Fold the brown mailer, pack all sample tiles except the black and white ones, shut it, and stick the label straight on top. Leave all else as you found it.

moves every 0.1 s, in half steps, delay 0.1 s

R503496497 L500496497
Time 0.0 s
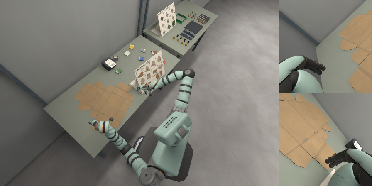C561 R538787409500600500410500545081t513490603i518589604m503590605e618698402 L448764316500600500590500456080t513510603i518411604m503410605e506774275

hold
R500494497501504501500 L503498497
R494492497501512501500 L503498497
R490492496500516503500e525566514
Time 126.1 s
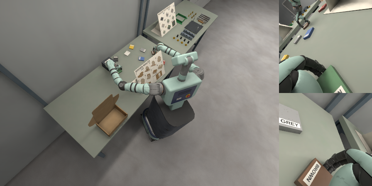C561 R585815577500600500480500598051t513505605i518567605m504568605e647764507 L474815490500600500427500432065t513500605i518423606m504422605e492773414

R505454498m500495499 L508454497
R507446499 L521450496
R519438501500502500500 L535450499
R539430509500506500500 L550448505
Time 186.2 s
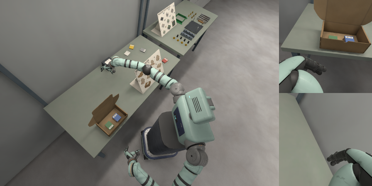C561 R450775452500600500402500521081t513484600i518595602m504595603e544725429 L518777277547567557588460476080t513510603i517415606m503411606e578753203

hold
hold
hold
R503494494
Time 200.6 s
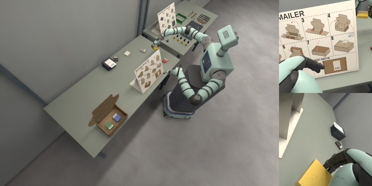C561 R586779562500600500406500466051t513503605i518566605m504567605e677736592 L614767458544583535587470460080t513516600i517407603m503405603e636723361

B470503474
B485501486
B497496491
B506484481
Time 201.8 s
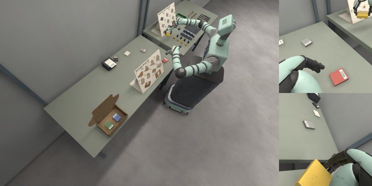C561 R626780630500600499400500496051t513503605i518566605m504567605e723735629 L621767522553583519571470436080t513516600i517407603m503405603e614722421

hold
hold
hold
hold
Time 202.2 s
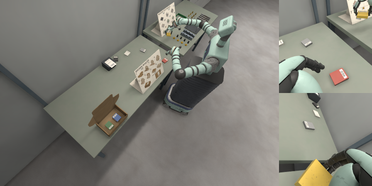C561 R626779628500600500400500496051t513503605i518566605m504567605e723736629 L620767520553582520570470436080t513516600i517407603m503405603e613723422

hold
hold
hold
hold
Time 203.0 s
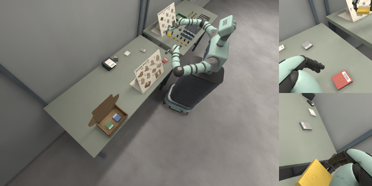C561 R627775617500600500401500512051t513503605i518566605m504567605e723733630 L620773528541590514573477435080t513516600i517407603m503405603e611725431

R510486409498528501500 L500556548491504530500
R510484409498528501500 L500556548492504532500
R510484411499530498500 L500554548492502532500
R510482420499528498500 L500554548492502532500
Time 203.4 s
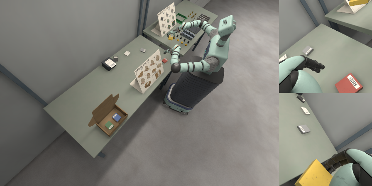C561 R629772598500600500406500534051t513503604i517566605m504567605e715734629 L619786538519598506575489434080t513516600i517407603m503405603e610732448

R507486449500516500500 L501558543492504532500
L501558534493504529500
L503536518495502519500
hold
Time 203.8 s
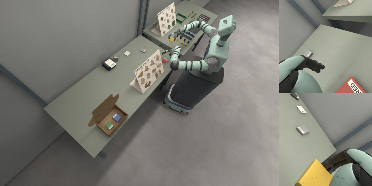C561 R630771592500600501409500540051t513504604i517566605m504567605e711734627 L618798546500600500574500433080t513516600i517407603m503405603e613740459

hold
hold
hold
L502520499t500497502i500505502m500504502
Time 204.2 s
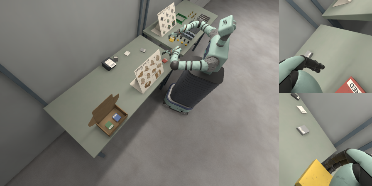C561 R630771592500600500408500540051t513504604i517566605m504567605e711734627 L618798546500600500574500433080t513516600i517407603m503405603e613740459

L502542499t500491504i500512503m500509503
L504546498t500487504i500514502m500513502
L504540498t500487502i500511500m500512501
L501536497t500491501i501506499m500512500
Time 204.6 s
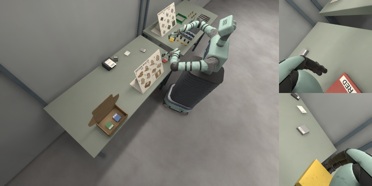C561 R630771592500600500408500540051t513504604i517566605m504567605e711734627 L618808546500600500574500433072t513505604i517423606m503417605e616746460

L501530497t500497500i501507499m500512500
L501526497t500497500i500504500m500512500
L501524497t500492500i500505500m500505500e504508505
L501514497t500488500i500505500m500505500
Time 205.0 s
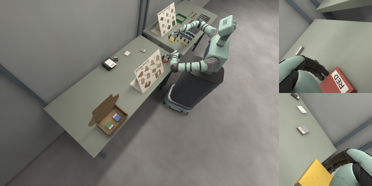C561 R630771592500600500408500540051t513504604i517566605m504567605e711734627 L618815546500600500574500433056t513498605i518429605m503430605e617749460

Lt500499500i500502500m500501500
Lt500497501i500503500m500502500
Rt499514500 Lt500492500i500507499m500504499
Lt500488500
Lt501487499i500509499m500506499
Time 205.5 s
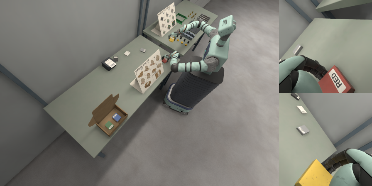C561 R630771592500600500408500540051t512503604i517566605m504567605e711734627 L618815546500600500574500433051t513495605i518432605m503431605e617750461

Lt501487499
Li499509499m500506499
hold
hold
L503494497
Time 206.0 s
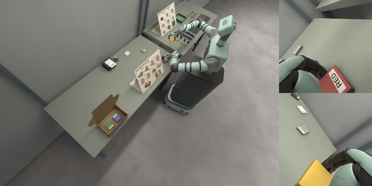C561 R630771592500600500408500540051t512503605i517566605m504567605e711734627 L618815546500600500574500433050t513495605i517432605m503432605e617750461

hold
L501496497
hold
L502486499
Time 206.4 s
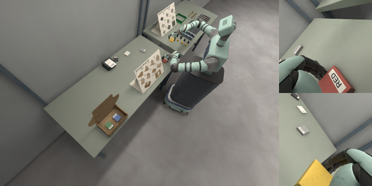C561 R630771592500600500408500540051t512503605i517566605m504567605e711734627 L618815546500600500574500433050t513495605i517432605m503432605e617750460

Rt501514500 L502470499
L502458495500502500500
L505450491500504500500
L517448478499512498500t499487500m501505500
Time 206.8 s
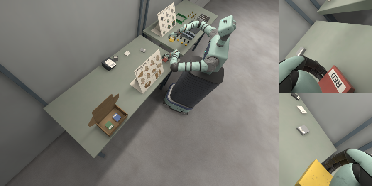C561 R630771592500600500408500540051t512503605i517566605m504567605e711734627 L618807545500600500573500432050t513495605i517432605m503432605e615746459

L532450456500524500500
L542452439500530500500e482460440
L545454431499530498500
L537464448499524498500
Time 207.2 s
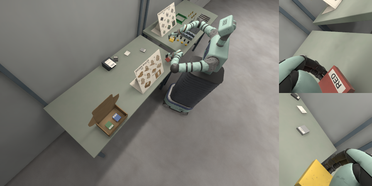C561 R630771592500600500408500540051t512503605i517566605m504567605e711734627 L626797534500600501558501418050t512495605i517432605m504432606e612738447

L518482475
R502496499 L506494493
hold
Lt501486499i500508500m500505499
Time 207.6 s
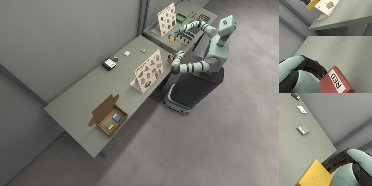C561 R630771592500600500408500540051t512503605i517566605m504567605e711734627 L629795531500600500554500416050t512495605i517432605m504432606e611736444

hold
L503496497500502500500
Rt502514500 B499504501
B497511503
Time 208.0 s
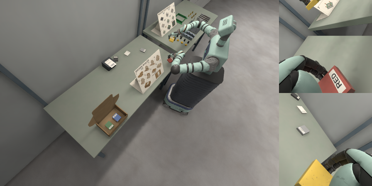C561 R630771591500600500408500540051t512503605i517566605m504567605e711734627 L629795530500600500553500415050t512495605i518432606m504432606e611736443

B494519506
B492526508
B490534510
B488540513
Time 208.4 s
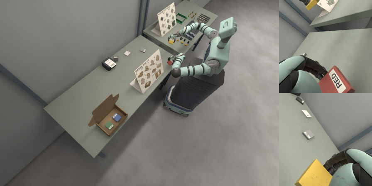C561 R627771577500600500407500538051t513503605i517566605m504567605e706734615 L627795516500600500555500417050t512495605i518432606m504432605e611736428

B486546515
B485552516
L501496497 B483556517
B481560518
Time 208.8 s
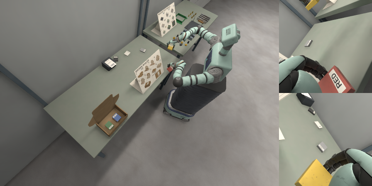C561 R620771549500600500406500533051t513503605i517566605m504567605e698734590 L623795488500600500559500419050t512495605i518432606m504432606e613736399

B481563519
B480565520
Rt499514500 Lt502486500 B480565521
B480565520
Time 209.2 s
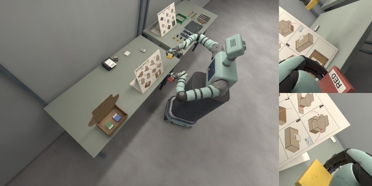C561 R615771512500600500404500527051t513503605i517566605m504567605e690734559 L621795452500600500564500423050t513495605i518432606m504432605e616736363

B480565520
B481563520
B482560518
B482556517
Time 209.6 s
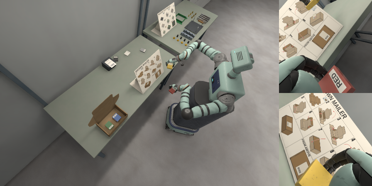C561 R611771476500600501402500522051t512503605i517566605m504567605e684734528 L622795416500600500568500427050t514495605i518432606m504432605e622736328

B484552516
B486547515
B488540513
B490534510
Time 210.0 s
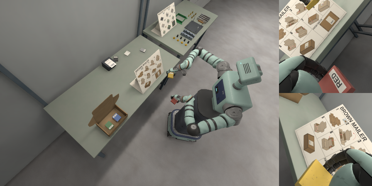C561 R610771449500600501401500517051t512503605i517566605m504567605e680734504 L623795389500600500572500430050t514495605i518432606m504432605e627736301

B492527508
B494519506
Lt500487499 B496512504
B499505501
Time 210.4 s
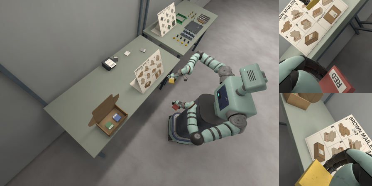C561 R610771437500600501401500515051t512503605i517566605m504567605e679734493 L625795378500600500573500432050t514495605i518432606m504432605e630736290

B505502501
B513505504
B520509507
B528513510
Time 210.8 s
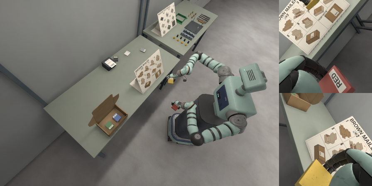C561 R605771436500600500401500514051t512503605i517566605m504567605e672734491 L620795377500600500574500433050t513495605i518432606m504432605e626736287

B535517513
Rt501514500m500495500 B541520515
B547523517
B552525519
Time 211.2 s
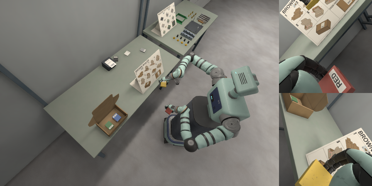C561 R582771423500600500400500509051t512503605i517566605m503567606e647734482 L600795364500600500577500436050t513495605i518432606m504432605e611736276

B556527520
B559528521
B560529522
B561530522
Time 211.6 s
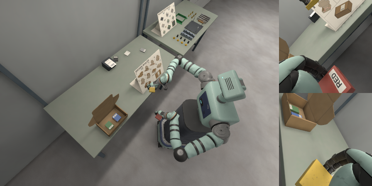C561 R551771404500600500400500503051t512503605i517566605m503567606e613734468 L573795347500600500581500441050t513495605i518432606m504432605e590736260

B561530522
Lt499486499 B559529521
B556527520
B553526519
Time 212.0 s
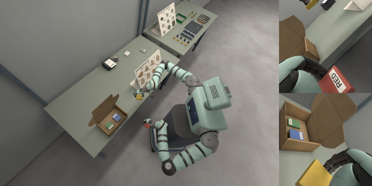C561 R522771383500600500400500496051t512503605i517566605m503567606e579734451 L547795328500600500585500447050t513495605i518432606m504432605e570736242

B548524518
B543521516
B537517513
B529514511
